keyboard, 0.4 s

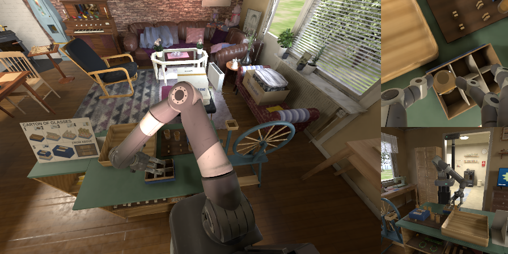R -263 806 399, 17 92 35, 93 -3 -35, 39, tips 0 -32 175, 30 94 176, 0 30 178, -30 98 175. Base. Camera 915, 0 75 66, 100 0 0

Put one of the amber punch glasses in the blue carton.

> a1 f19 x15
